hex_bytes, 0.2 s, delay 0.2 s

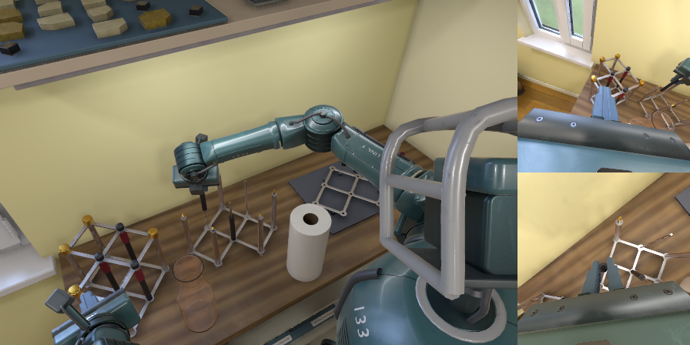R -166 713 696, -4 89 45, 100 0 9, 13. L -300 589 304, -54 49 68, 78 -1 63, 0. Base. Camera 906, -1 69 73, 100 1 0

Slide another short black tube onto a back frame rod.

7607FF93F800800800EDD800800800800800800FFF800800800
